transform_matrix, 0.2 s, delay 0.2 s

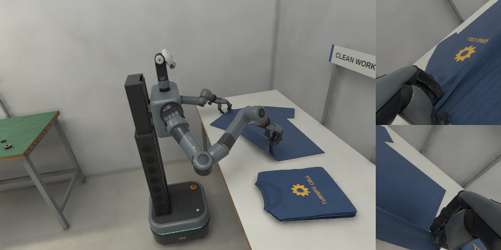R 574 -305 928, -1 1 -100, 100 2 -1, 0, tips 15 38 123, 24 50 125, 6 51 124, -13 48 121. L 481 291 824, 24 0 -97, -97 -1 -24, 31, tips 18 -26 122, 26 -71 124, 6 -76 123, -15 -75 121. Base. Camera 88 -1243 1655, 5 86 -51, 99 -12 -11
right matrix: -0.017 1.000 -0.005 0.574 1.000 0.017 0.007 -0.305 0.007 -0.005 -1.000 0.928; gripper: 0.000; thumb: 0.015 0.038 0.123; index: 0.024 0.050 0.125; middle: 0.006 0.051 0.124; ring: -0.013 0.048 0.121
left matrix: 0.006 -0.971 0.239 0.481 -1.000 -0.005 0.003 0.291 -0.002 -0.239 -0.971 0.824; gripper: 0.031; thumb: 0.018 -0.026 0.122; index: 0.026 -0.071 0.124; middle: 0.006 -0.076 0.123; ring: -0.015 -0.075 0.121
base: 0.000 0.000 0.000

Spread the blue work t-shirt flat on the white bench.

right matrix: -0.017 1.000 -0.005 0.574 1.000 0.017 0.007 -0.305 0.007 -0.005 -1.000 0.929; thumb: 0.021 0.072 0.105; index: 0.022 0.029 0.114; middle: 0.006 0.042 0.119
left matrix: 0.007 -0.971 0.237 0.481 -1.000 -0.006 0.003 0.291 -0.002 -0.237 -0.971 0.824; gripper: 0.057; thumb: 0.017 -0.009 0.123; index: 0.027 -0.084 0.124; middle: 0.006 -0.084 0.125; ring: -0.016 -0.085 0.121
